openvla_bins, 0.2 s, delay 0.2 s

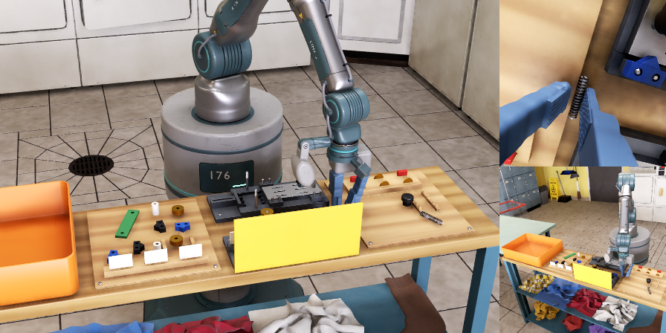R 201 94 1709, 0 87 49, -97 12 -22, 17. Base. Camera 1725, 0 -87 -48

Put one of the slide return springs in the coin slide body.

128 127 127 128 128 128 48 128 128 128
